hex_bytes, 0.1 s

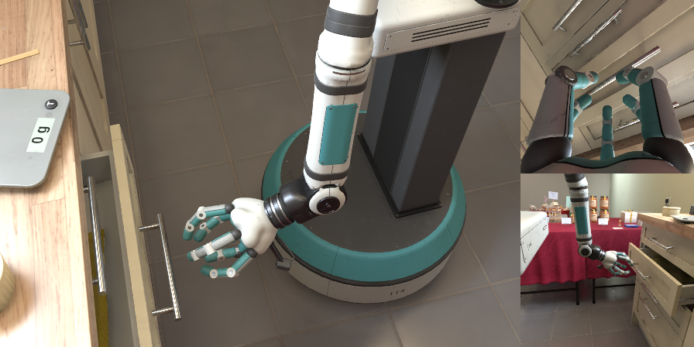R -122 982 539, -86 46 -21, -44 -89 -11, 54, tips 0 -35 147, 33 -11 146, 21 29 146, -20 29 146, -33 -11 146. Camera 1044, -1 81 59, 100 2 0

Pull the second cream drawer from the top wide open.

7F980084F800800800A80800800800800800800800800800800800800800800800
